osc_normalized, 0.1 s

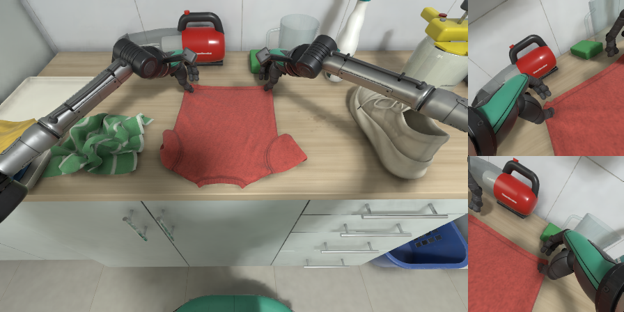R 699 -92 907, 24 23 -94, 96 12 27, 24, tips 15 27 125, 24 66 125, 7 67 125, -10 40 66, -21 39 59. L 692 123 908, 23 -24 -94, -96 10 -26, 26, tips 15 -27 125, 24 -67 126, 7 -68 125, -10 -41 66, -21 -39 59. Base. Head 0 46. Camera 130 0 1295, 61 0 -80, 0 -100 0

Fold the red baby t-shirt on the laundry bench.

[0.002, 0.000, 0.022, 0.000, 0.000, 0.000, 0.50, 0.000, 0.000, 0.000, 0.000, 0.000, 0.000, 0.000, 0.000, 0.000, 0.000, 0.000, 0.000, 0.000, 0.000, 0.000, 0.001, -0.002, 0.017, 0.000, 0.000, 0.000, 0.46, 0.000, 0.000, 0.000, 0.000, 0.000, 0.000, 0.000, 0.000, 0.000, 0.000, 0.000, 0.000, 0.000, 0.000, 0.000, 0.000, 0.000, 0.000, 0.000, 0.000]
